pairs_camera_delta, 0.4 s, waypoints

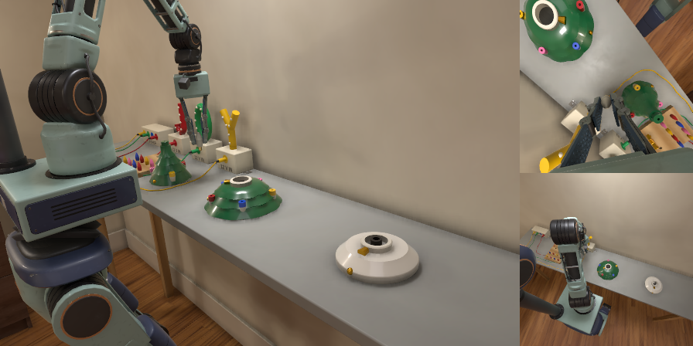R -180 -108 1262, 8 94 33, -98 14 -15, 20. Base. Camera 438, -8 -94 -32

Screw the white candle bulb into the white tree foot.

position x=+92 y=+36 z=-118 rotation rx=-1.3 ry=-8.1 rz=-2.9 grip=-4 | base forward=+0 left=+0 turn_left=+0.0
